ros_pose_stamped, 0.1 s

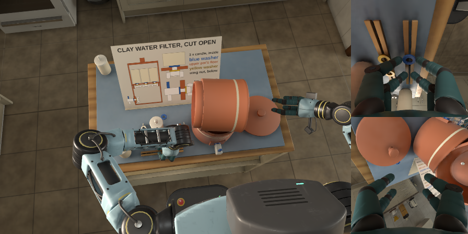R 433 -281 1020, 47 57 -67, -24 82 53, 58, tips 19 -37 131, 19 37 131, -19 37 131, -19 -37 131. L 340 178 855, 0 31 -95, -100 0 0, 26, tips 18 20 131, 19 -22 131, -19 -11 131, -19 10 131. Base. Camera 116 150 1941, 32 -3 -95, -11 -99 0
right_pose: {position: {x: 0.4330, y: -0.2805, z: 1.0204}, orientation: {x: -0.041, y: 0.913, z: 0.301, w: 0.272}}
right_gripper: {position: 0.0582}
right_thumb: {thumb_x: 0.0187, thumb_y: -0.0373, thumb_z: 0.1313}
right_index: {index_x: 0.0186, index_y: 0.0371, index_z: 0.1308}
right_middle: {middle_x: -0.0186, middle_y: 0.0368, middle_z: 0.1310}
right_ring: {ring_x: -0.0186, ring_y: -0.0370, ring_z: 0.1312}
left_pose: {position: {x: 0.3401, y: 0.1784, z: 0.8551}, orientation: {x: -0.697, y: 0.699, z: 0.110, w: 0.112}}
left_gripper: {position: 0.0257}
left_thumb: {thumb_x: 0.0183, thumb_y: 0.0200, thumb_z: 0.1307}
left_index: {index_x: 0.0186, index_y: -0.0219, index_z: 0.1308}
left_middle: {middle_x: -0.0186, middle_y: -0.0107, middle_z: 0.1308}
left_ring: {ring_x: -0.0186, ring_y: 0.0099, ring_z: 0.1307}
base: {forward: 0.0000, left: 0.0000, turn_left: 0.000}

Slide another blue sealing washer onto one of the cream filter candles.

right_pose: {position: {x: 0.4331, y: -0.2805, z: 1.0203}, orientation: {x: -0.041, y: 0.913, z: 0.301, w: 0.271}}
right_gripper: {position: 0.0588}
right_thumb: {thumb_x: 0.0187, thumb_y: -0.0372, thumb_z: 0.1307}
right_index: {index_x: 0.0186, index_y: 0.0372, index_z: 0.1308}
right_middle: {middle_x: -0.0186, middle_y: 0.0369, middle_z: 0.1306}
right_ring: {ring_x: -0.0186, ring_y: -0.0374, ring_z: 0.1309}
left_pose: {position: {x: 0.3401, y: 0.1784, z: 0.8548}, orientation: {x: -0.697, y: 0.699, z: 0.110, w: 0.112}}
left_gripper: {position: 0.0260}
left_thumb: {thumb_x: 0.0183, thumb_y: 0.0207, thumb_z: 0.1307}
left_index: {index_x: 0.0186, index_y: -0.0217, index_z: 0.1308}
left_middle: {middle_x: -0.0186, middle_y: -0.0067, middle_z: 0.1308}
left_ring: {ring_x: -0.0186, ring_y: 0.0059, ring_z: 0.1308}
base: {forward: 0.0000, left: -0.0001, turn_left: 0.000}
